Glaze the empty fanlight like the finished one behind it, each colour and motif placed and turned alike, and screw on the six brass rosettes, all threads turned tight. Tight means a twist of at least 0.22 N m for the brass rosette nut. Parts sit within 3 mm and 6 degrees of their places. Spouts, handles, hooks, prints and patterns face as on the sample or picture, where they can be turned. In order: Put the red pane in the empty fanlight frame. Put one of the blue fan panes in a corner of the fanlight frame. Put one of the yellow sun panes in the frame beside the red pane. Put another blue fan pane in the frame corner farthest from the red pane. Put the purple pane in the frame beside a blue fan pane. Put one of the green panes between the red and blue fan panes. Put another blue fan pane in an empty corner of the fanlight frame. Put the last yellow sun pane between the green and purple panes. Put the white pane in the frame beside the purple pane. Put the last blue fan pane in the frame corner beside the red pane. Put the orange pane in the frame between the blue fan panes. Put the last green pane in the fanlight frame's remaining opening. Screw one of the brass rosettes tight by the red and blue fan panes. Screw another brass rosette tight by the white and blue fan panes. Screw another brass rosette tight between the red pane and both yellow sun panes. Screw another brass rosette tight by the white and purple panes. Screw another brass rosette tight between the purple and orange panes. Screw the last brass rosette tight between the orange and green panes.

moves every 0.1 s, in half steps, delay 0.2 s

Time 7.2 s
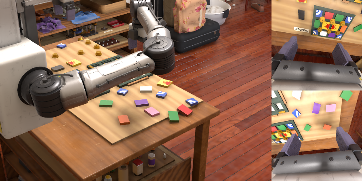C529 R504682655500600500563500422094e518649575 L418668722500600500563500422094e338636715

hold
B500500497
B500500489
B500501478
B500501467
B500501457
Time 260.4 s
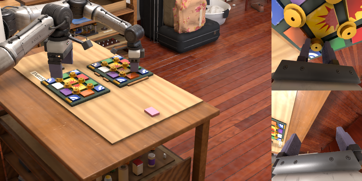C529 R438660571500600500481500402094e387636512 L496737726500600500503500600033e426668760

hold
L500500500500456500500
L500500500500412500500
L500500500500390500500e500496500
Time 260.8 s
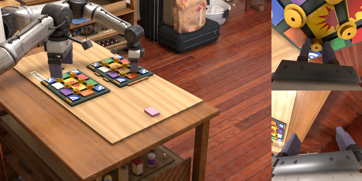C529 R438660571500600500481500402094e387636512 L496737726500600500483500599033e426668760

L500500500500384500500
L502498499500380500500
L500500500500380500500e500494500
L500500500500380500500
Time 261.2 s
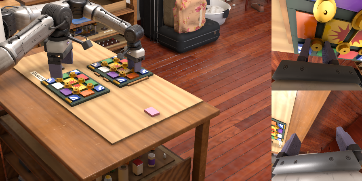C529 R438660571500600500481500402094e387636512 L496737726500600500415500553033e426668760

L500500500500380500500
Re498500501 L500500500500380500500e502498499
L500500500500380500500
L500500500500380500500
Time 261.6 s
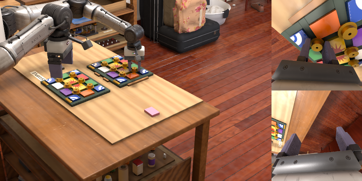C529 R438660571500600500481500402094e387636512 L496737726500600500402500481033e426667760

L500500500500380500500e502496499
L500500500500380500500
L502498499500380500500
L500502500500380500500e502496499
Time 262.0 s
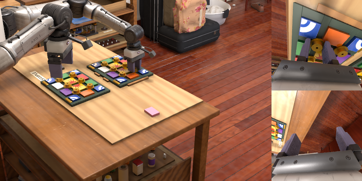C529 R438660571500600500481500402094e387636512 L496737726500600500451500413033e426666760

L500500500500380500500
L500500500500380500500
Re498500501 L500500500498380501500e502496499
Re503508501 L500500500500380500500
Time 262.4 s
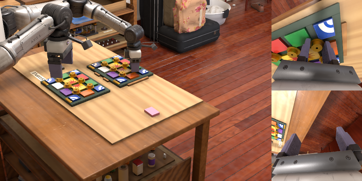C529 R438660571500600500481500402094e387636512 L496737726500600500534500406033e426666760

L500498500500382500500
L500498500500392500500
L498502501500408500483
L499502498500444500500
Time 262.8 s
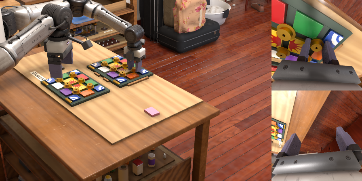C529 R438660571500600500481500402094e387637512 L496737726500600500592500462033e426665759

L499500498
hold
hold
hold
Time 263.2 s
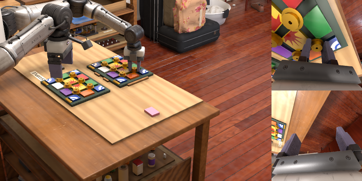C529 R438660571500600500481500402094e387637512 L496737726500600500599500486026e426666760

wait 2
L501500502500540500500e501496497
L501500502500582500500
L501500502500606500500
L501500502500612500500e497502502
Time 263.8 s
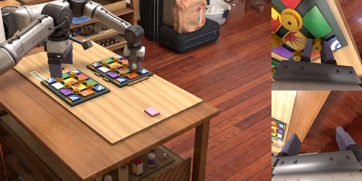C529 R438660571500600500481500402094e387637512 L496737726500600500591500459025e426665759

L501498502500614500500
L501498502500614500500e501500502
L501498502500614500500
L501498502500614500500e499498503
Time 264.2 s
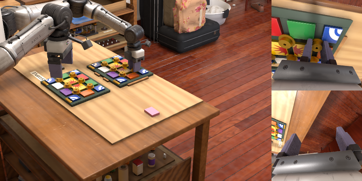C529 R438660571500600500481500402094e387637512 L496737726500600500543500410025e426666760

L500498500500614500500
L500498500500614500500
L500498500500614500500e499498503
L500498500500614500500
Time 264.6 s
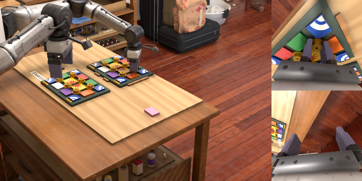C529 R438660571500600500481500402094e387637512 L496737726500600500463500407025e426667760

L500498500500614500500
L500498500500616500500
L500498500500614500500e501496502
L500498500500614500500
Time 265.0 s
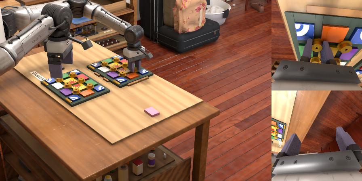C529 R438660571500600500481500402094e387637512 L496737726500600500404500474025e426668760

L500498500500614500500
L500498500500614500500
L500498500500614500500e498498501
L500498500500614500500
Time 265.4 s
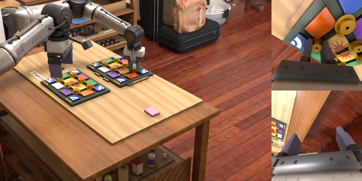C529 R438660571500600500481500402094e387637512 L496737726500600500410500543025e426668760

L500498500500604500500
L500498500500588500500
L500498500500556500500
hold
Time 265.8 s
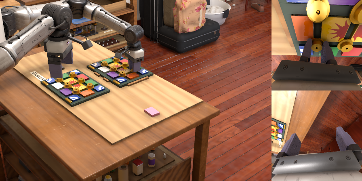C529 R438660571500600500481500402094e387637512 L496737726500600500470500596027e426668760

L501500502
hold
L501500502500500500510
L501500502500500500508
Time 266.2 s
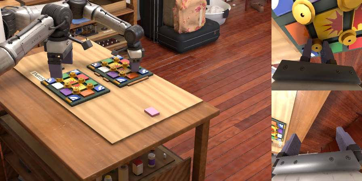C529 R438660571500600500481500402094e387637512 L496737726500600500480500598026e426668760

hold
hold
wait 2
L499496498500500500540
L497480499500500500540
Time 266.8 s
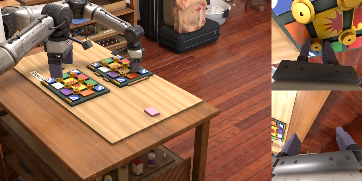C529 R438660571500600500481500402094e387637512 L496737726500600500480500598034e426668760

L494458499500500500540e492478510
Re498498501 L473432496500500500540e477464524
L449414490500500500540e461462539
L428410487500500500540e453466545
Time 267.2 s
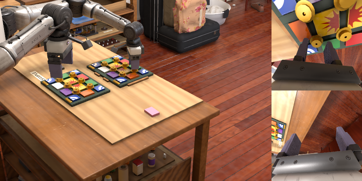C529 R438660571500600500481500402094e387636512 L494729725500600500480500598052e423664763

L419416485500500500533
L433436488
L454456491499500503500
L478478495
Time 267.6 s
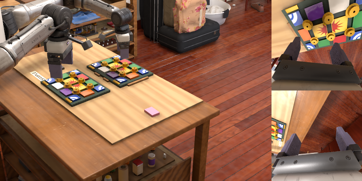C529 R438660571500600500481500402094e387637512 L479712723501600500480500598088e414659771

hold
hold
hold
hold
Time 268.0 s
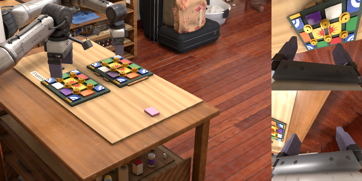C529 R438660571500600500481500402094e387637512 L477709722500600500480500598094e412658772

hold
hold
hold
hold
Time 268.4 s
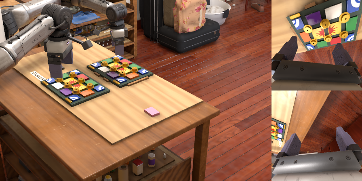C529 R438660571500600500481500402094e387637512 L477710722500600500480500598094e412658772

hold
hold
hold
hold
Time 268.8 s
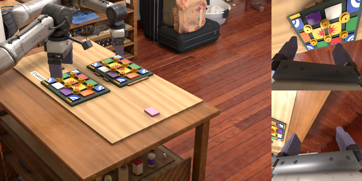C529 R438660571500600500481500402094e387637512 L477710722500600500480500598094e412658772

done
